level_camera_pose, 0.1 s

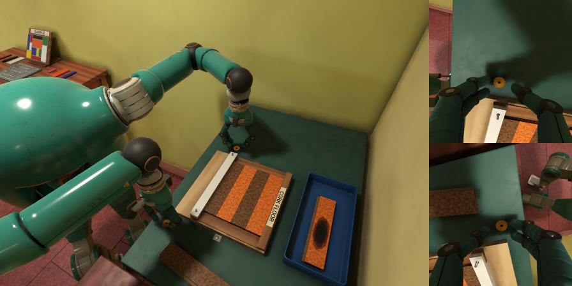R -154 561 327, 0 100 0, -79 0 61, 33, tips 0 -26 145, 12 25 146, -12 24 146. L 53 562 608, 0 100 0, 95 0 -31, 34, tips 0 26 146, 12 -25 146, -12 -25 147. Base. Camera 585, -3 68 74, 100 5 0
R462640332500600500421500561033t500500500i500500500m500500500 L513641402500600500595500469034t500500500i500500500m500500500 B500500500

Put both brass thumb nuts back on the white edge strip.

R462645332500600500421500561031t500502500i500498500m500497500 L514645402500600500595500469031t500497500i500502500m500503500
